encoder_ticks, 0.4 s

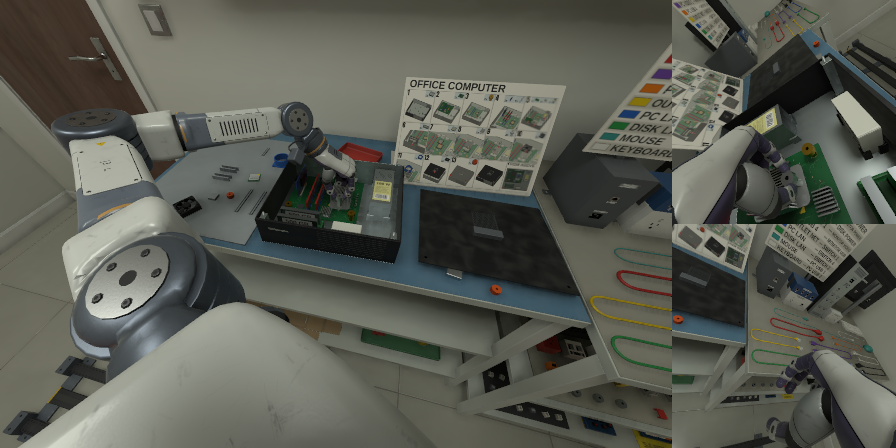R joints 120 78 -103 139 75 -79 63, 421 -270 186, 0 0 -100, 100 0 0, 37, tips 15 20 124, 24 73 125, 6 73 125, -10 40 66, -22 39 60. L joints 98 89 -104 105 111 -54 -39, 466 406 66, -1 0 -100, -68 73 1, 5, tips 14 -33 124, 15 -61 125, 7 -44 64, -10 -42 57, -22 -41 52. Torso joints 598. Base. Head 45 48. Camera 105 56 508, 47 48 -74, 71 -70 0
3418,2938,881,3633,2898,1151,2761,37,15,20,124,24,73,125,6,73,125,-10,40,66,-22,39,60,3162,3057,863,3246,3308,1436,1606,5,14,-33,124,15,-61,125,7,-44,64,-10,-42,57,-22,-41,52,598,0,0,2048,2563,2594

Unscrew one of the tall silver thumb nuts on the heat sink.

3419,2938,881,3633,2898,1150,2761,37,15,20,124,24,73,125,6,73,125,-10,40,65,-21,39,59,3131,3103,889,3415,2866,1478,2325,0,16,-45,120,17,-48,120,7,-44,63,-10,-43,56,-22,-42,51,598,0,0,2048,2561,2594
